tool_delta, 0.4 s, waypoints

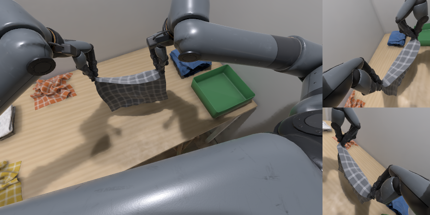R -6 373 350, 4 99 -15, -52 15 84, 0, tips 17 39 123, 23 47 124, 6 51 124, -13 48 121. L -221 372 317, 4 99 -15, -19 -14 -97, 0, tips 13 -39 124, 24 -49 124, 6 -52 125, -13 -48 121. Base. Camera 661, 0 89 46, 100 0 0

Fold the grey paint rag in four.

R475495486504498482501t504525489i499487494m500492497r500500500 L537518492497504482500t507469486i498516493m500510495r500500500 B500500500
